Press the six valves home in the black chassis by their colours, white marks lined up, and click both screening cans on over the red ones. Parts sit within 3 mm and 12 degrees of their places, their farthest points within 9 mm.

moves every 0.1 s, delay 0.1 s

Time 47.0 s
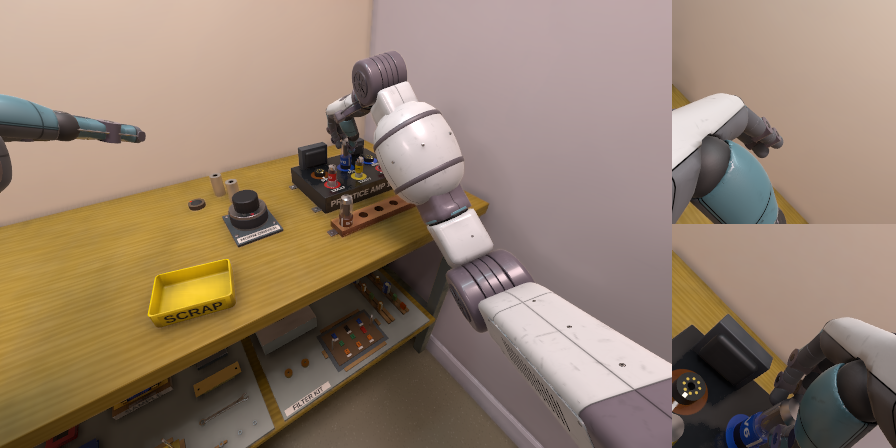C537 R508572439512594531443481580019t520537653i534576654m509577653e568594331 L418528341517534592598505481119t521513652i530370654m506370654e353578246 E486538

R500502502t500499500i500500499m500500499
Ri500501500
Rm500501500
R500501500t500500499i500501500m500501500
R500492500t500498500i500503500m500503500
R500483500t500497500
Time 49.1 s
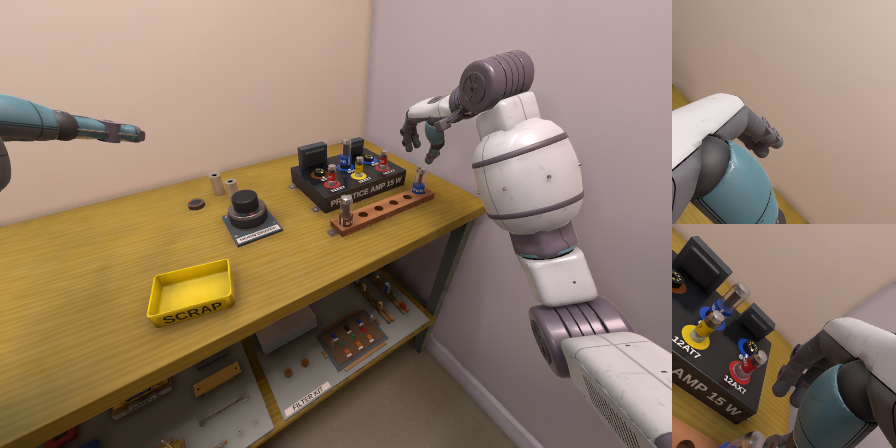C537 R557569418513593533450478584041t521527653i534588655m509588654e603605312 L418528341517534592598505480119t521513652i530370654m506370654e353578246 E486538

hold
hold
R500500500
R500501500
R500507499
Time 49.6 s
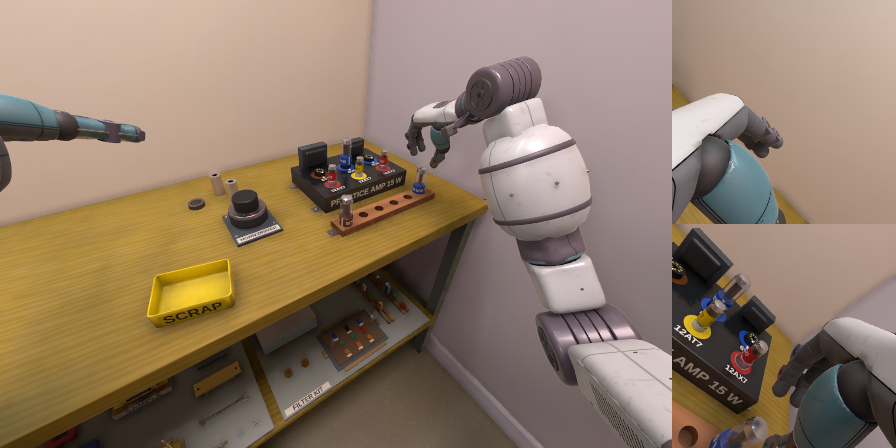C537 R558570417514593533451478584041t521527653i534588655m509588654e604606312 L418528341517534592598505481119t521513652i530370654m506370654e353578246 E486538

R499515499
R499522499
R499524500t500503500i500498500m500499500e499515489
R500521500t500507500i500494500m500496500e498513490
R500515500
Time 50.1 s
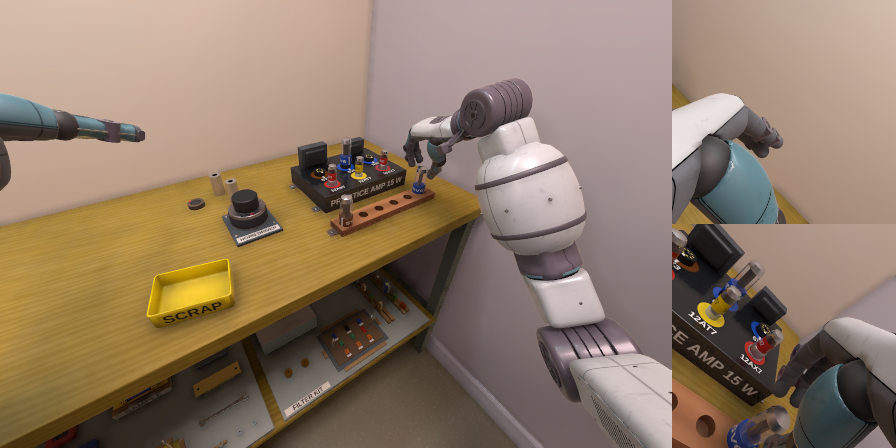C537 R558579417513593533451478584038t521529653i534587655m509588654e604610308 L418528341517534592598505481119t521513652i530370654m506370654e353578246 E486538

R500507499t500506500i500494500m500496500
Rt500505500i500494500m500496500
Rt500504500i500494500m500496500
Rt500500499i500497500m500496500
Ri499500499m500496500
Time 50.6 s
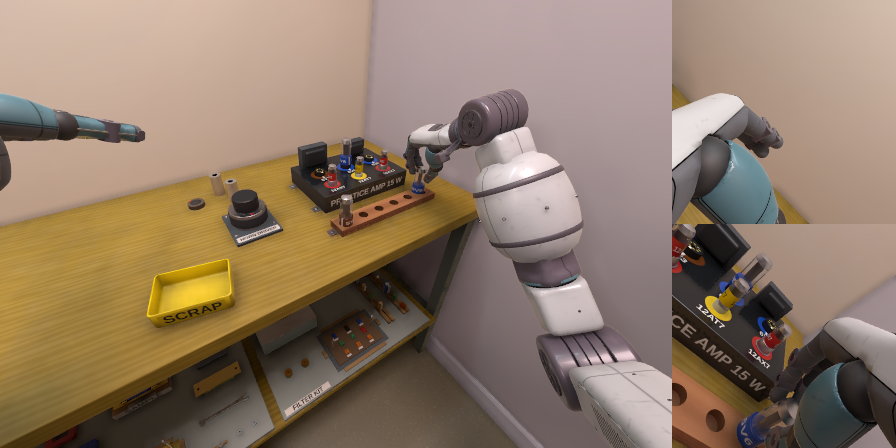C537 R558582417514593533451478584024t521535654i534579655m509580654e604613306 L418528341517534592598505481119t521513652i530370654m506370654e354578246 E486538

Rm500496500
Rt501500500m500495500
Rt501506499i500496499m500499499
Rt501517496i499491498m500495497
Rt502527492i498487496m500491495
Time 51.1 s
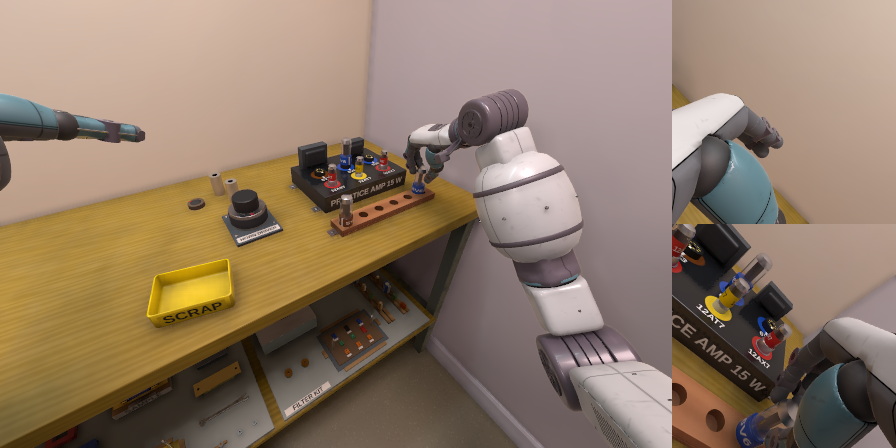C537 R558582417514593533451478584021t522536653i534578654m509577654e604613306 L418528341517534592598505481119t521513652i530370654m506370654e353578246 E486538

R500499500t502522493i498489497m500491496
R500492500t502521494i498488497
R499482501m499491497
R497469503500503500500
R494461506499507500500
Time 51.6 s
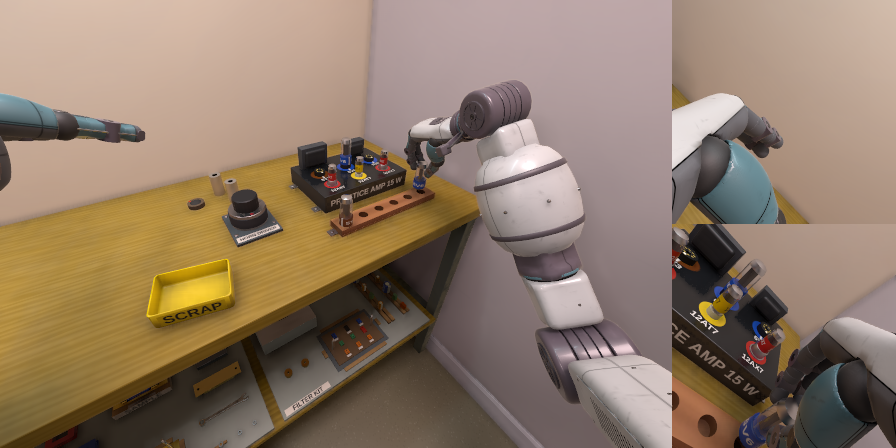C537 R557575417514593533452478585019t521537653i533578655m509576653e603609310 L418528341517534592598505481119t521513652i530370654m506370654e353578246 E486538

R486458514499511500500t502523493
R478461523499514500500t502521493m500492497
R470468530499516500500t502523493m500491497
R465476535499516500500t503526491i498486495m500490496
R462486538499516500500t503529490i498484495m499488495
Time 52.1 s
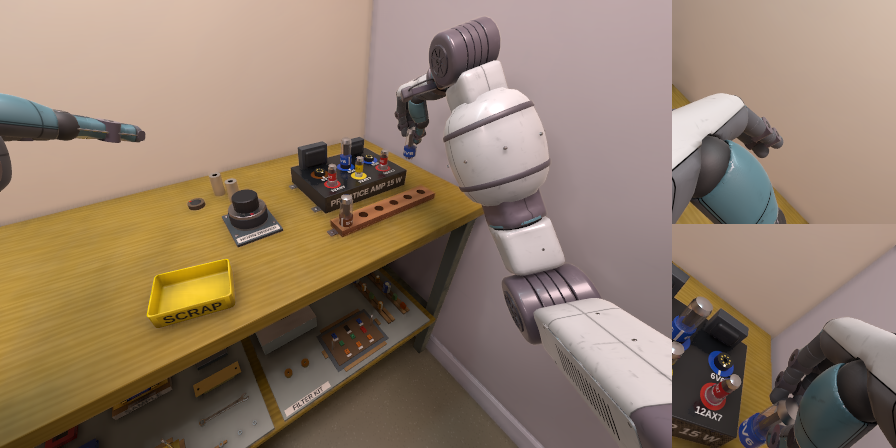C537 R548558428520594527472480594019t521537653i533578655m509576654e591596324 L418528341516534592598505481119t521513652i530370654m506370654e354578246 E486538

R462494540499516500500t503530489i498484494
R462503540500516500500
R463510537500515500500
R470518530500512500500
R479523521501509500500
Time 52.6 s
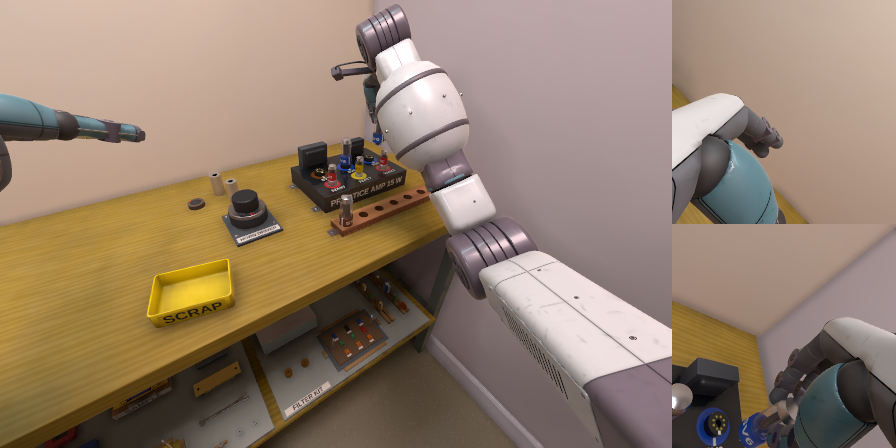C537 R529558447526595517499483599018t521538653i534577654m508576654e567581336 L418528341516534592598505481119t521513652i530370654m506370654e354578246 E486538

R490524512501506500500
R497520505501503500500
R499511501t503527490i497485495m500489495
Rt502520494i498489497m500492497
hold
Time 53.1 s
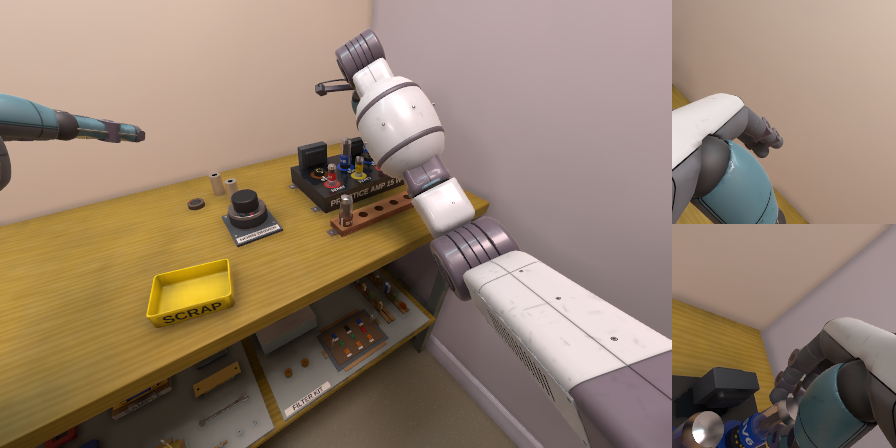C537 R525566451527595515507482598019t521537653i534577654m509576654e560582336 L418528341517534592598505481119t521513652i530370654m506370654e353578246 E486538

R500501500
Ri498488496m500492497
hold
hold
hold
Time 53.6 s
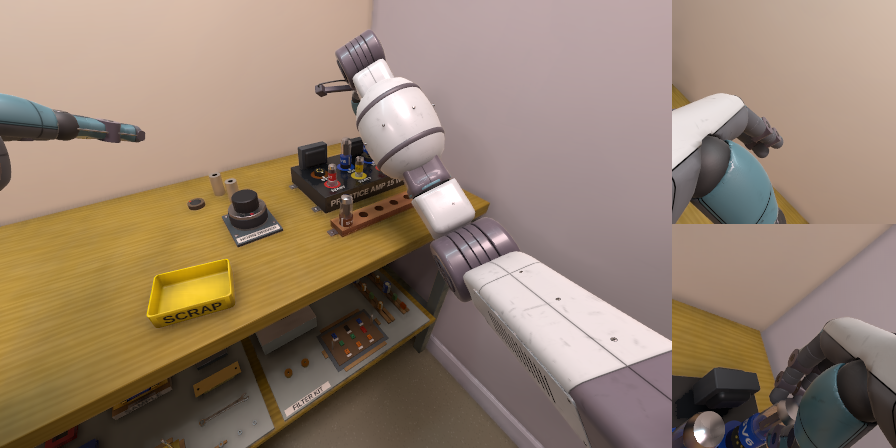C537 R525567451527595515507482598019t521537653i534577654m509576654e560582336 L418528341517534592598505481119t521513652i530370654m506370654e353578246 E486538

hold
R503503500501498501500
R505505499503497502500
R506506500502498502500t503523493i498488496
R503503501t503521493
R499502500
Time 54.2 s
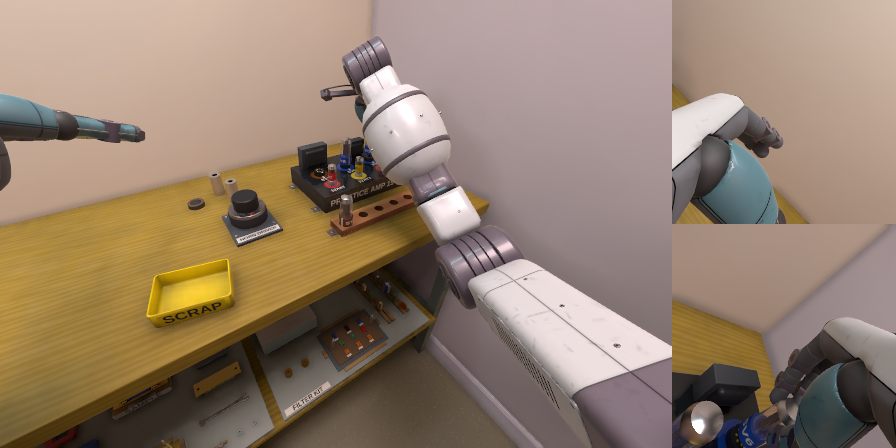C537 R527568451524595519504480598019t521537653i534577654m509576654e562585335 L418528341517534592598505481119t521513652i530370654m506370654e353578246 E486538

R497502498
R499503498
R502502500
R502502501t503523493
R499503502t503526491i498486495m499490496
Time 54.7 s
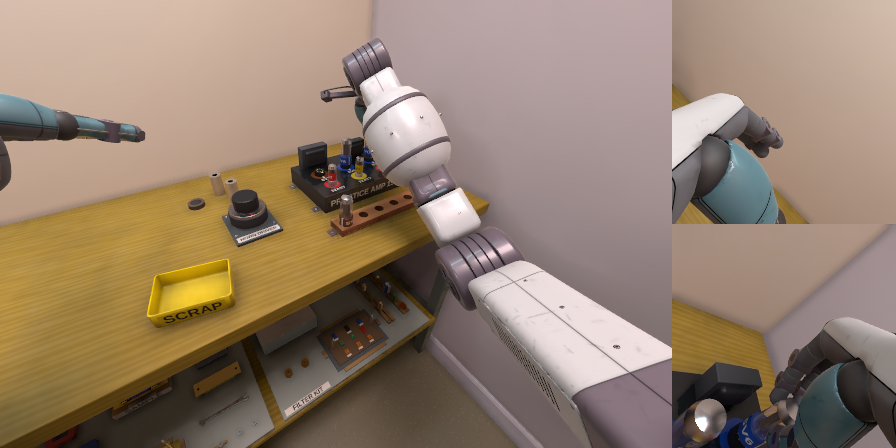C537 R527569451525595519504480598019t521537653i534577654m509576654e563586335 L418528341517534592598505481119t521513652i530370654m506370654e353578246 E486538

R498504501t503529490i498484494m499489495
R500505500t504530489i497484494m499488495
R501508500
R501512501
R501517501
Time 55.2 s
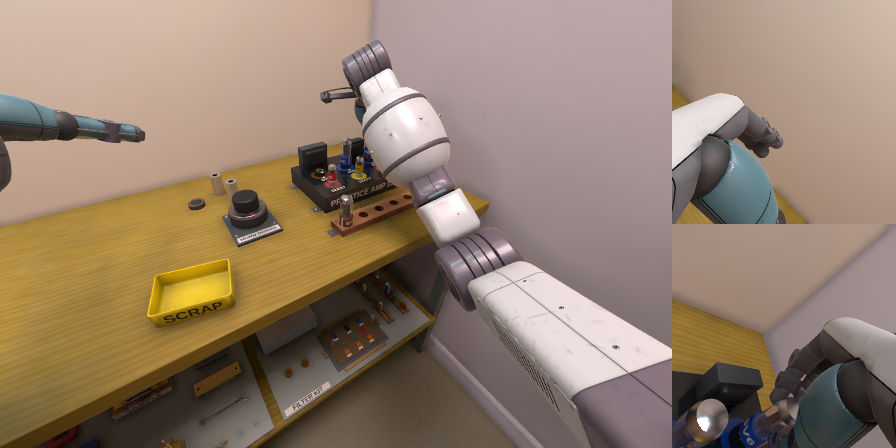C537 R526570451524595519504479598018t520538652i533577654m508576653e562586335 L418528341517534592598505481119t521513652i530370654m506370654e353578246 E486538

R501519501
R501516501
hold
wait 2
R500508502t502515496i499492498m500493498
R500503502t500499500i500499500m500499500
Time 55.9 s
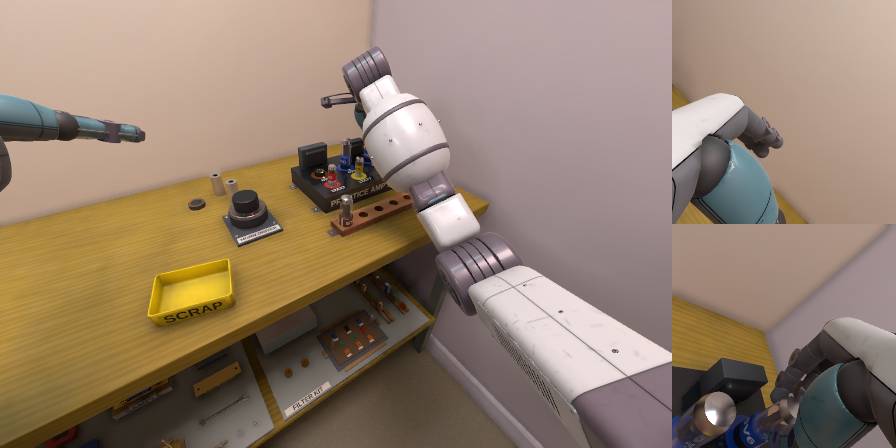C537 R526572451524595519504479598018t520539652i533578654m508577654e563588334 L418528341517534592598505481119t521513652i530370654m506370654e353578246 E486538

Ri500501500m500501500
R501503501
Rt500501500i500501500m500501500
R501501500t500499500i500501500m500501500
R500493501t500495500i500505500m500505500
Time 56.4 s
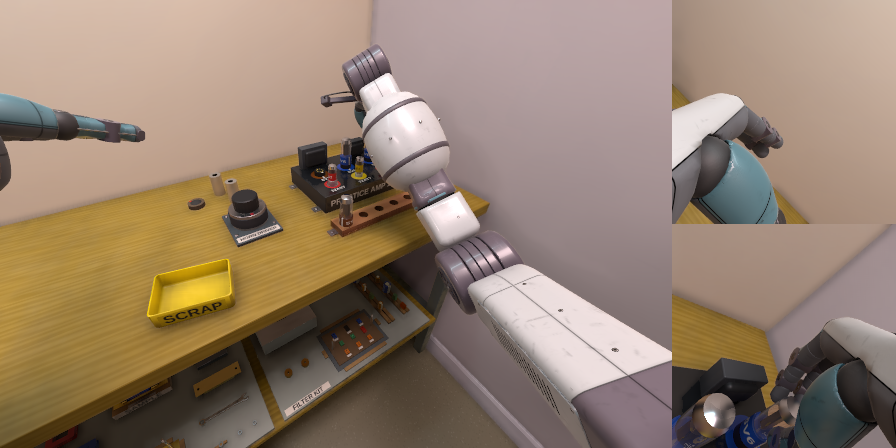C537 R526571451524595519504480598023t520536652i534580654m508579654e563587334 L418528341517534592598505481119t521513652i530370654m506370654e353578246 E486538

R500484500t501497500i500503500m500504500
R500478498t501495500i500505500m500506500
R499481495500499500500t501495500i500505500m501506500
R496487485500496500500
R493493474500493500500t500497501e511511495
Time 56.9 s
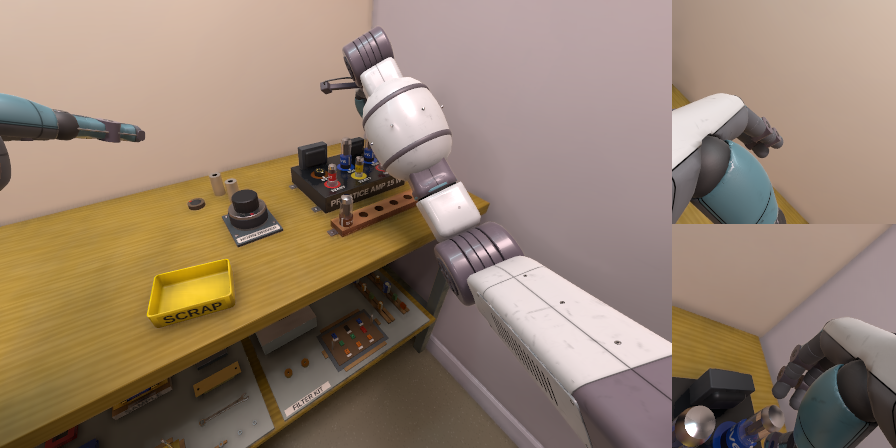C537 R526563448524595519502480598038t521529652i534588654m509587654e562584335 L418528341517534592598505481119t521513652i530370654m506370654e354578246 E486538

R490497462500491499500e515519491
R488498453500489499500m500501500
R486499449500487499500
R487501448499486499500
R487503448498486499500
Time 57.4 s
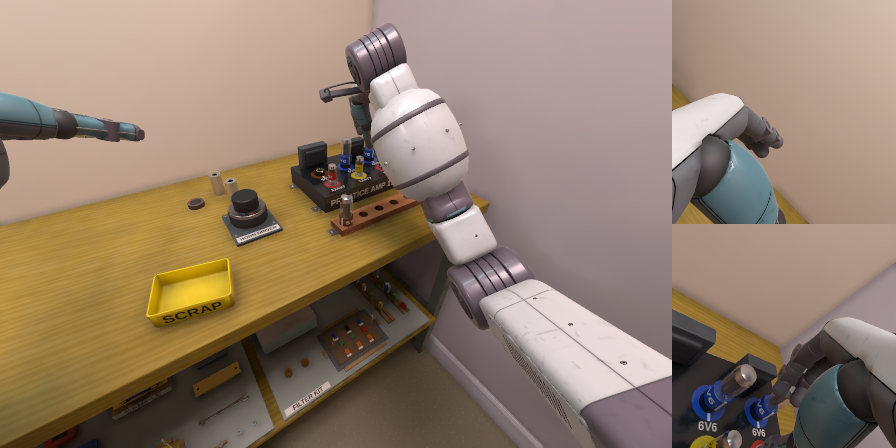C537 R519562425521594525481479596041t521527653i534588654m509589654e570596329 L418528341517534592598505480119t521513652i530370654m506370654e353578246 E486538

R487504448499486499500
R486504449499486499500
R487506449498486499500
R487507449498486499500
R487509451499487499500
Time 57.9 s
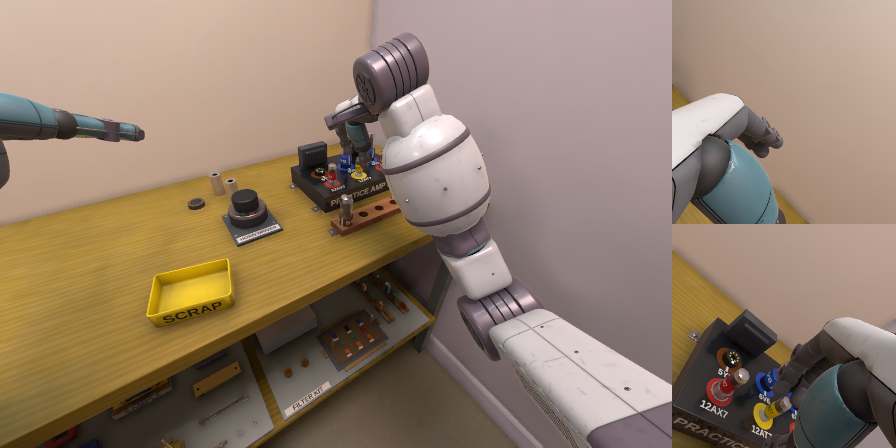C537 R513564401517594529459480589041t521527653i534588654m509589654e574604323 L418528341517534592598505480119t521513652i530370654m506370654e353578246 E486538

R489510457499489499500
R491510464498491500500
R493509474498494500500
R495508482499496500500
R497505491
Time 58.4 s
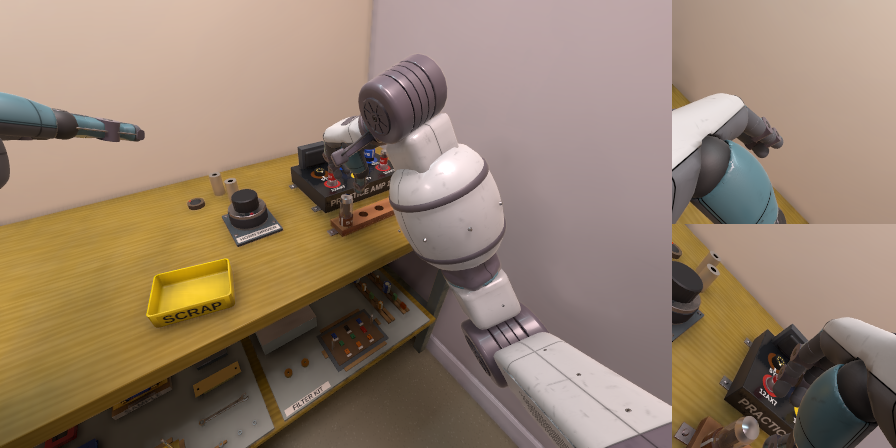C537 R508569381513594532444480581041t521527653i534588654m509589654e576613316 L418528341517534592598505481119t521513652i530370654m506370654e353578246 E486538

R499502497499499500500
hold
hold
hold
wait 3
R499507500
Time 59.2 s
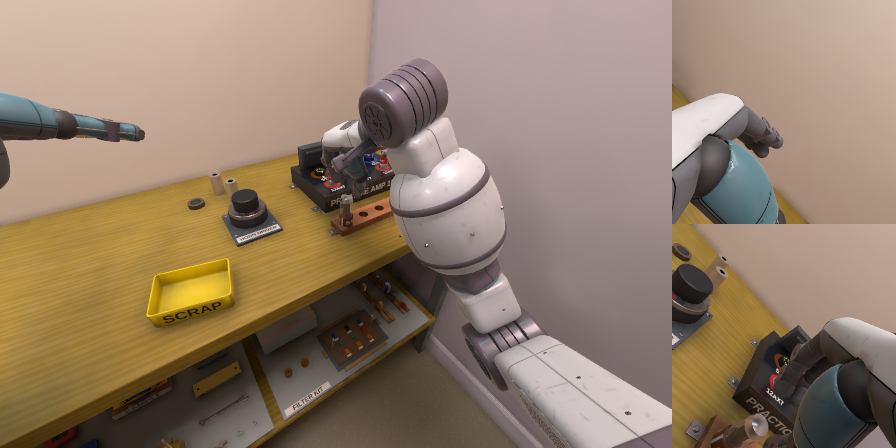C537 R508569381512594531443481580041t521527653i534588654m509589654e576614315 L418528341517534592598505481119t521513652i530370654m506370654e354578246 E486538

R498515500
R498522500
R499524501t501503500i500499500m500499500
R500521500t501506500i500495500m500496500
R500515500
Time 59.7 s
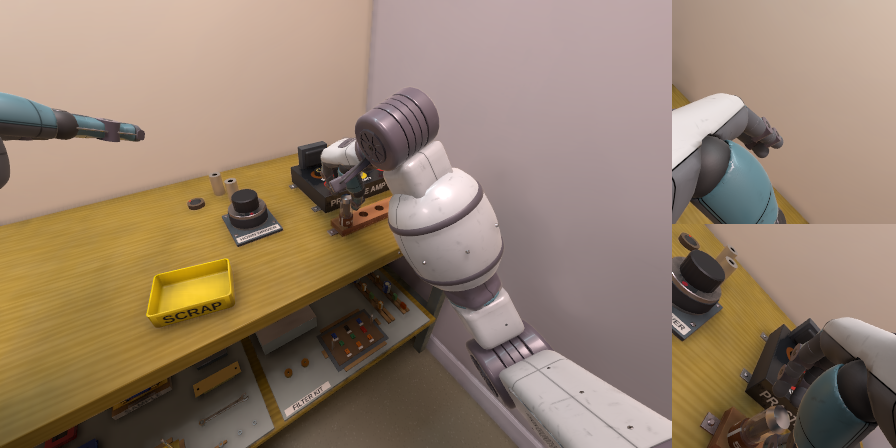C537 R507579381513594531444481580037t521530653i534587655m509588654e578619310 L418528341517534592598505481119t521513652i530370654m506370654e353578246 E486538

R500508500t500505500i500495500m500496500
Rt500504500i500495500m500496500
Rt500504500i500495500m500496500
Rt500504500i500495500m500496500
Rt499500500i500499500m500496501
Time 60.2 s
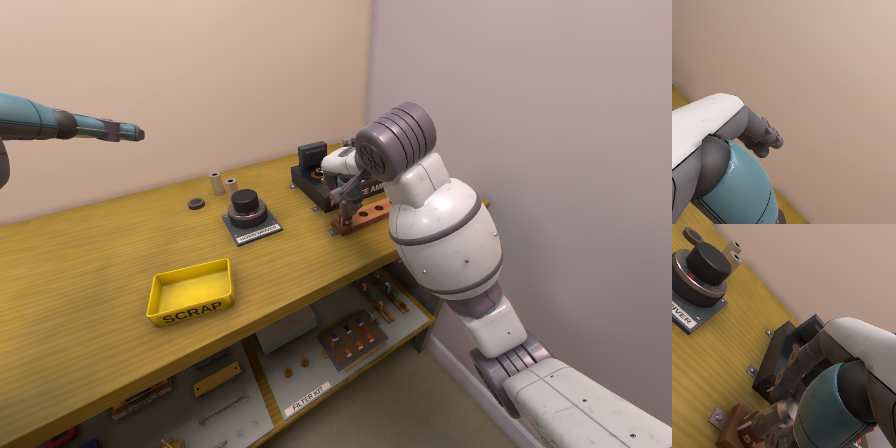C537 R507581381512594531443481580024t522536654i534580655m509581654e579621308 L418528341517534592598505481119t521513652i530370654m506370654e354578246 E486538

Rt500499500i500501500m500496501
Rm500495500
Rt501514497i499493499m500496498
Rt502524493i498488497m499493496
Rt501518495i499492498m500496497
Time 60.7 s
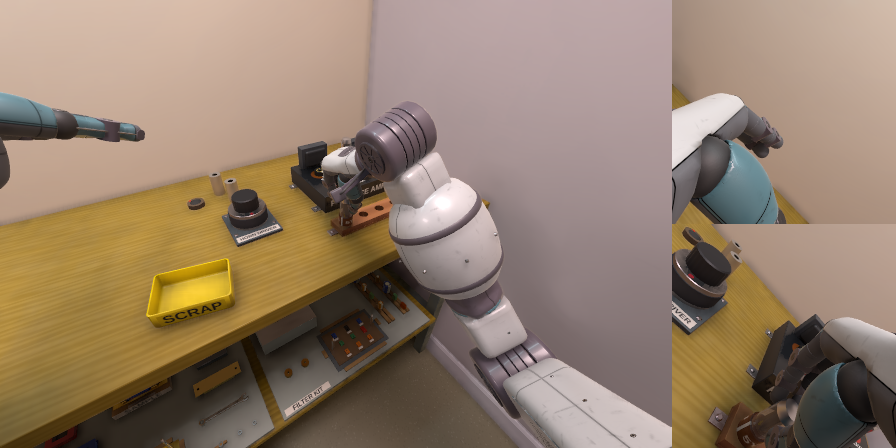C537 R507581381512594531443481580020t522538653i534579655m509578654e579621308 L418528341517534592598505481119t521513652i530370654m506370654e354578246 E486538

R500498500t502520494i499490497m500493497
R500491500t502522493i499488496m500491496
R500482500500499500500t502523493m499490496
R499472502500494500500t502524492i498487496m499489496
R499466505500489500500t503525492
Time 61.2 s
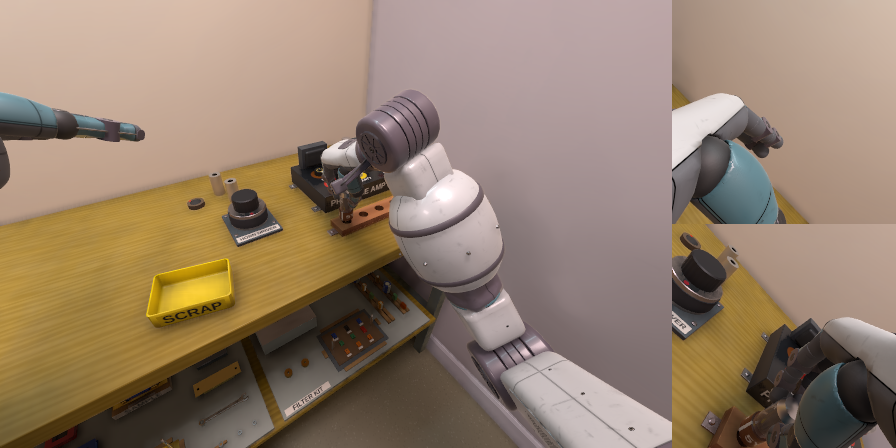C537 R507576381512594531442481579019t521538653i534578655m509578654e578619310 L418528341517534592598505481119t521513652i530370654m506370654e354578246 E486538

R497466511499485500500t503527491i497486496m499489496
R495469517499483500500t504530489i497484495m499488495
R493474522499482501500t504532488i497483494m499486494
R493480525499481501500
R492484527500481501500
